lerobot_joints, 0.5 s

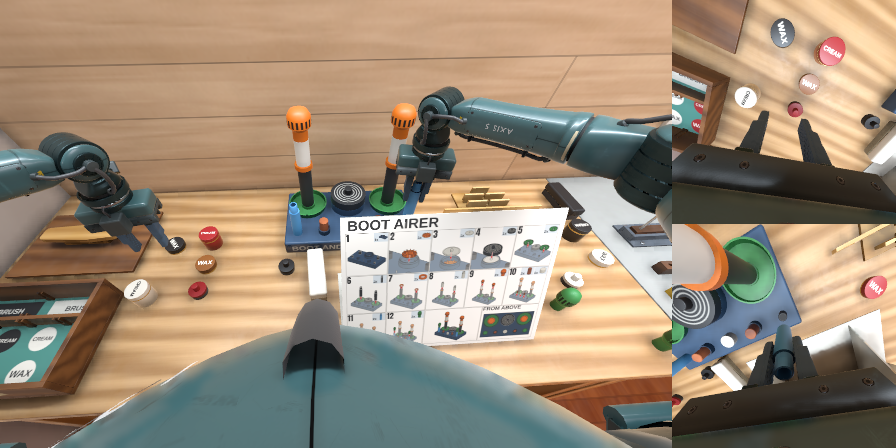R joints 84 35 -94 74 -92 81 51, 556 -215 183, 0 1 -100, -21 -98 -1, 25. L joints 87 64 -102 96 -93 77 44, 459 362 172, 0 1 -100, 20 -98 -1, 42. Torso joints 470. Base. Head -3 49. Camera 107 -5 614, 65 -4 -76, -6 -100 0
{"right_j1.pos": 84.1, "right_j2.pos": 35.0, "right_j3.pos": -93.9, "right_j4.pos": 74.2, "right_j5.pos": -92.4, "right_j6.pos": 81.3, "right_j7.pos": 51.4, "right_grip.pos": 23, "left_j1.pos": 87.2, "left_j2.pos": 64.1, "left_j3.pos": -101.6, "left_j4.pos": 96.0, "left_j5.pos": -93.2, "left_j6.pos": 76.5, "left_j7.pos": 43.9, "left_grip.pos": 38, "t1.pos": 469.6, "forward.pos": 0.0, "left.pos": 0.0, "turn_left.pos": 0.0, "pan.pos": -3.4, "tilt.pos": 49.3}

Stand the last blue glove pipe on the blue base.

{"right_j1.pos": 81.3, "right_j2.pos": 34.2, "right_j3.pos": -94.7, "right_j4.pos": 72.5, "right_j5.pos": -93.9, "right_j6.pos": 78.2, "right_j7.pos": 50.9, "right_grip.pos": 19, "left_j1.pos": 87.2, "left_j2.pos": 64.1, "left_j3.pos": -101.6, "left_j4.pos": 96.0, "left_j5.pos": -93.2, "left_j6.pos": 76.5, "left_j7.pos": 43.9, "left_grip.pos": 38, "t1.pos": 469.6, "forward.pos": 0.1, "left.pos": -0.2, "turn_left.pos": 0.0, "pan.pos": -3.4, "tilt.pos": 49.2}
